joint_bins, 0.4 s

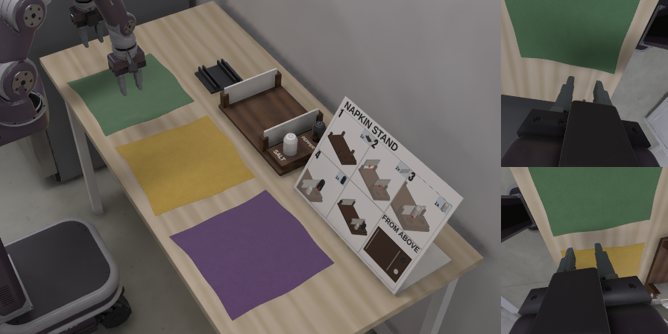R joints -20 28 29 102 0 21 -71, 392 -65 140, 0 0 -100, 100 1 0, 39. L joints 3 24 33 106 0 18 -92, 387 211 141, 0 0 -100, -100 -1 0, 39. Torso joints 784. Base. Camera -123 -1564 1404, 36 59 -72, 85 -52 0

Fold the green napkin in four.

127 127 128 129 127 128 130 106 129 127 128 129 129 127 126 106 128 119 135 128
